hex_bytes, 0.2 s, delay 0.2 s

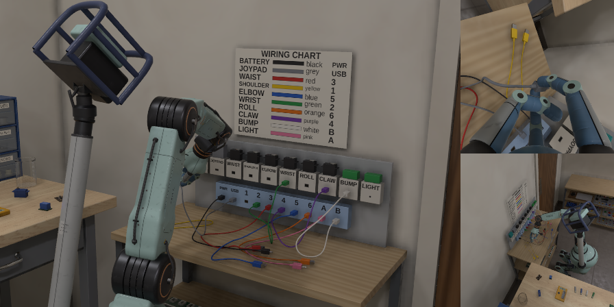R -159 491 1744, -48 78 40, 4 -44 90, 18, tips 0 28 102, 12 2 144, -11 2 143. Base. Camera 652, 0 22 98, 100 -1 0

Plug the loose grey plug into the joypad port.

7DC8E77ED6D58B1A10F97800800800800800800800800800800800800
